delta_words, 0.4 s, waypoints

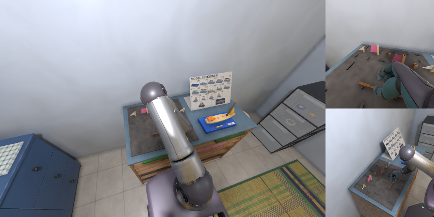R -5 745 459, -56 82 -8, -22 -5 98, 8, tips 15 31 125, 15 64 126, 7 43 74, -10 40 66, -21 39 59. Base. Head -16 47. Camera 811, 0 74 67, 100 0 0

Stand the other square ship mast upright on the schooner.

R right 3 down 41 away 2 tipleft 1 close 1t500500500i500500500m500500499r500500500l500500500
